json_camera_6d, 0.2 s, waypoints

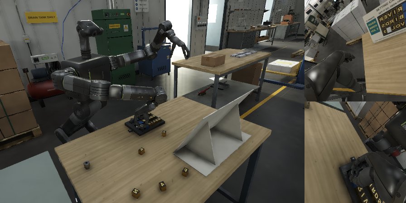R -60 139 1050, 3 91 42, -97 -7 22, 17, tips 15 30 124, 24 62 125, 6 63 125, -10 40 64, -21 39 58. L 181 -308 1246, 4 90 42, -88 -17 45, 96, tips 15 12 123, 21 -106 124, 4 -106 125, -13 -107 122, -28 -104 102. Base. Camera 612, -4 -91 -42
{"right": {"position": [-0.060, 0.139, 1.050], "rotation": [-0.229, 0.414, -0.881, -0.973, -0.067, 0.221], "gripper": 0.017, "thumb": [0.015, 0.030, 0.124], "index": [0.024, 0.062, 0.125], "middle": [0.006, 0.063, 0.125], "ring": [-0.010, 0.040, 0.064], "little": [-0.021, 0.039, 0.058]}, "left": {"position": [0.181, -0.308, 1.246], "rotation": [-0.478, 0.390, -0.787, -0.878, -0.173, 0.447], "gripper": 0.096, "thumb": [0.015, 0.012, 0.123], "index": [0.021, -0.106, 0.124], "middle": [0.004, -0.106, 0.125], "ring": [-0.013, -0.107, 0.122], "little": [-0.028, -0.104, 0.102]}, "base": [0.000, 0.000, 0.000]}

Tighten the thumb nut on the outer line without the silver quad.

{"right": {"position": [-0.059, 0.139, 1.050], "rotation": [-0.465, 0.383, -0.798, -0.885, -0.171, 0.434], "gripper": 0.002, "thumb": [0.016, 0.044, 0.120], "index": [0.023, 0.055, 0.123], "middle": [0.006, 0.056, 0.122], "ring": [-0.010, 0.040, 0.061], "little": [-0.020, 0.039, 0.056]}, "left": {"position": [0.181, -0.308, 1.246], "rotation": [-0.478, 0.390, -0.787, -0.878, -0.173, 0.447], "gripper": 0.096, "thumb": [0.015, 0.012, 0.123], "index": [0.021, -0.106, 0.124], "middle": [0.004, -0.106, 0.125], "ring": [-0.013, -0.107, 0.122], "little": [-0.028, -0.104, 0.102]}, "base": [0.000, 0.000, 0.000]}
